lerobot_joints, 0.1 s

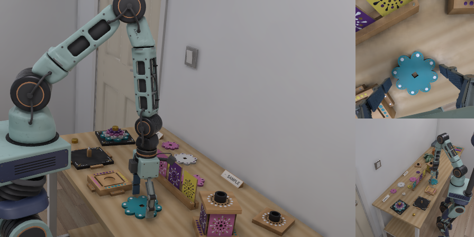R joints 29 41 -7 132 32 9 -45, 306 -198 10, 0 0 -100, -35 -94 0, 138. Torso joints 404. Base. Camera -448 -1085 723, 66 67 -33, 73 -67 10
{"j1.pos": 29.0, "j2.pos": 40.5, "j3.pos": -7.1, "j4.pos": 132.0, "j5.pos": 31.7, "j6.pos": 8.8, "j7.pos": -45.3, "grip.pos": 100, "t1.pos": 404.5, "forward.pos": 0.0, "left.pos": 0.0, "turn_left.pos": 0.0}

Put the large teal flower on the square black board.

{"j1.pos": 28.9, "j2.pos": 40.5, "j3.pos": -7.1, "j4.pos": 132.1, "j5.pos": 31.8, "j6.pos": 8.8, "j7.pos": -45.2, "grip.pos": 75, "t1.pos": 404.4, "forward.pos": 0.0, "left.pos": 0.0, "turn_left.pos": 0.0}
